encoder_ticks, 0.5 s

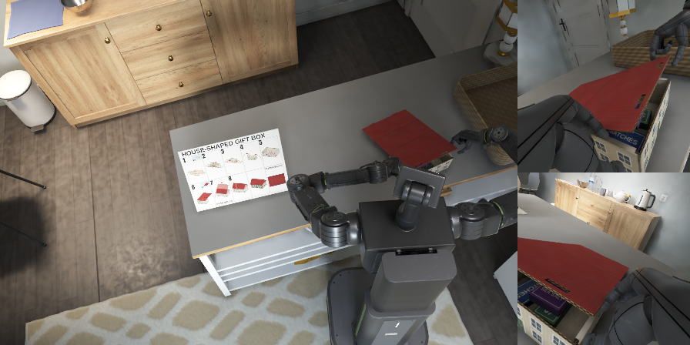R joints 66 76 -79 91 125 -48 -28, 500 -335 867, -15 39 -91, 87 50 7, 18, tips 13 18 105, 12 61 106, 5 36 62, -8 34 56, -18 33 50. L joints 56 25 -79 124 25 -69 89, 409 -96 866, -7 -48 -87, -96 26 -7, 18, tips 12 -18 105, 12 -61 106, 5 -36 62, -8 -33 56, -18 -33 50. Torso joints 648. Base. Camera -514 307 2518, 50 9 -86, -2 -99 -12
2799,2918,1153,3081,3473,1502,1729,18,13,18,105,12,61,106,5,36,62,-8,34,56,-18,33,50,2682,2332,1151,3454,2337,1266,3061,18,12,-18,105,12,-61,106,5,-36,62,-8,-33,56,-18,-33,50,648,0,0,2048

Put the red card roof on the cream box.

2796,2920,1154,3089,3477,1504,1725,19,13,18,105,15,61,107,5,37,63,-8,34,56,-17,33,50,2683,2329,1151,3451,2338,1271,3058,23,12,-18,105,14,-71,106,5,-36,62,-9,-33,56,-18,-33,51,648,0,0,2048
